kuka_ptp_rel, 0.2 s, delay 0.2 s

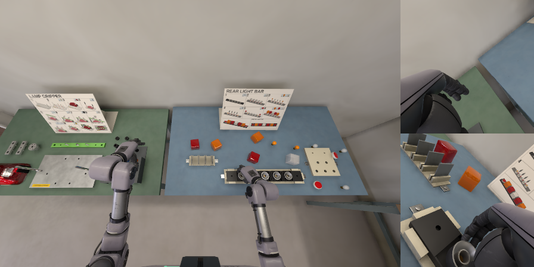R joints -25 5 110 19 -51 -24, 320 -256 35, -1 0 -100, 94 34 -1, 39, tips 15 19 124, 23 73 125, 5 73 125, -12 43 56, -28 39 51. L joints -10 14 132 10 -84 10, 400 309 232, 0 0 -100, -100 0 0, 96, tips 15 12 123, 26 -105 124, 5 -106 125, -16 -106 122, -40 -102 103. Torso joints 652. Base. Head 0 66. Camera 220 0 892, 41 0 -91, 0 -100 0

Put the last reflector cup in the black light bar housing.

R: GRIP(38.4)
R: SET_thumb({thumb_x -1.0, thumb_y -10.0, thumb_z 1.4})
R: SET_index({index_x 0.0, index_y 4.5, index_z 0.2})
R: SET_middle({middle_x 0.0, middle_y 4.9, middle_z 1.3})
